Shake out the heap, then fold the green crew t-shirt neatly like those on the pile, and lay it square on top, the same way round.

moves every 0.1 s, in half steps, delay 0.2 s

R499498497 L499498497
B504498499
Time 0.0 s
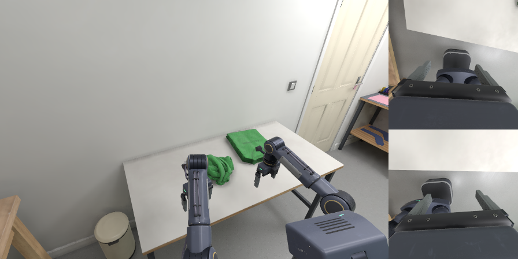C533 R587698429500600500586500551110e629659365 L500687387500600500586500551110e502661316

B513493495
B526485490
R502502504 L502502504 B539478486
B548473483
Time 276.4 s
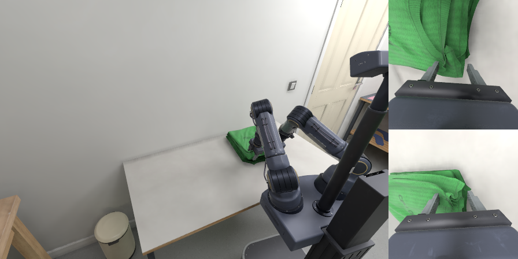C533 R639736538491595529527531409070e628625468 L598735525491595530527531409070e580615469

hold
hold
R501498498
hold
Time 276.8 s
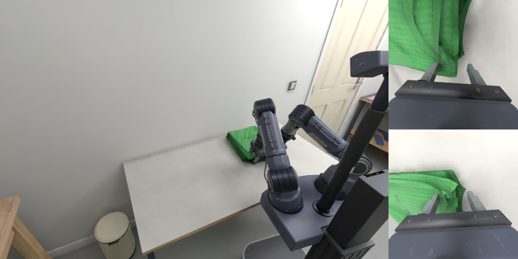C533 R640736535491595530527531409070e629623467 L599736522491595530527531409070e583614469

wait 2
R501502498 L501502498
R501504498 L501504498
R502506497 L502506497
R501506494 L503504492
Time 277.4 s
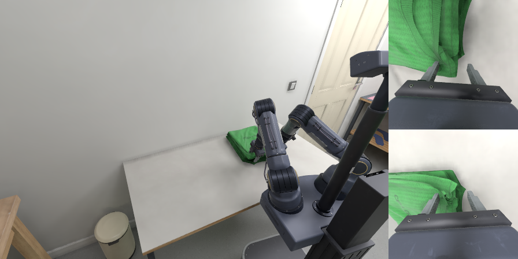C533 R640736535491595529527531409070e629623467 L599736522491595530527531409070e583614469

R505504489 L503502488
R506500487 L504500486
R503498488 L505500489
R502500489 L504500490
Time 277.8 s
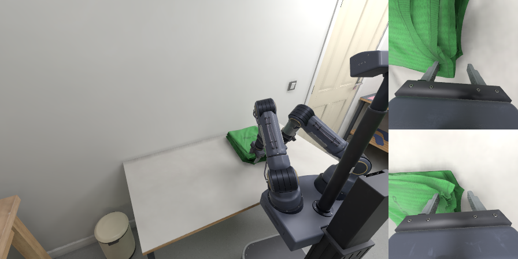C533 R640737534491595530527531409070e630623467 L599737520491595530527531409070e584614469

R503500492
L502498497
hold
hold
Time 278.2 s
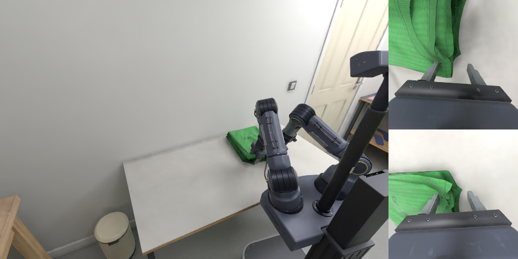C533 R640737532491595530527531409070e630622467 L600738519491595530527531409070e585613469

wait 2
R505500496 L503500492
R508500491 L505500489
R512500489 L506500487
R512500489 L507500488
R512500489 L508500486
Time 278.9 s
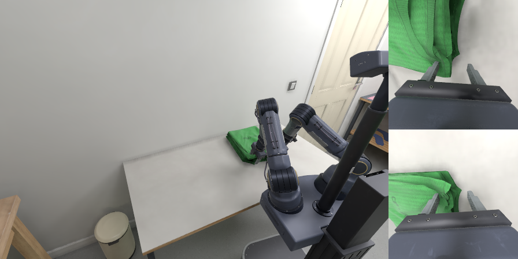C533 R641738532491595530527531409070e631621467 L600738518491595530527531409070e586613468

R509500489 L507500485
R508500491
R503500495
hold
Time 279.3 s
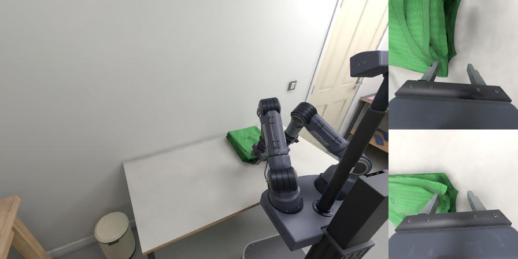C533 R643738530491595530527531409070e632620467 L601738515491595530527531409070e589612468

hold
hold
R501484498 L502484497
R502468497 L502468497
R503448495503500499500 L500448496502500501500
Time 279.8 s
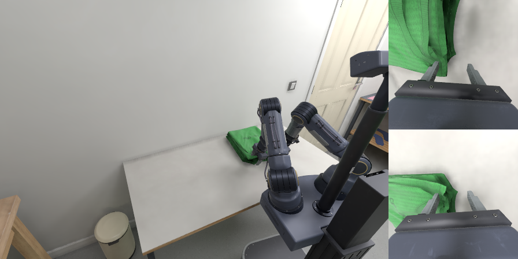C533 R643738529491595529527531409070e632620467 L601738515491595530527531409070e589612468

R508436495504500500500 L499436494503500502500
R516430493506500501500e515462457 L496430491506500501500
R524430491506500501500e518462459 L493432489506500501500
R528432494506500501500e524462461 L489432488506500501500
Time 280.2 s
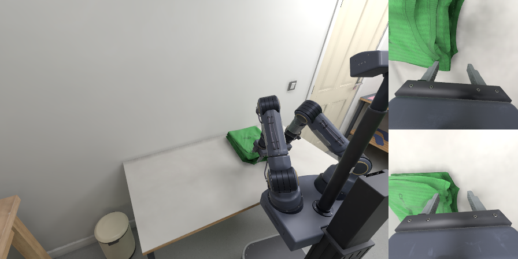C533 R644728529491595531527532409070e634614461 L601728515490595531527532409070e584606462

R528432496506500501500e527464465 L487432490506500501500
R525434501508500503500e524470465 L486432492508500503500
R523432505508500503500 L487432494508500503500
R524430508508500503500 L489430495508500503500
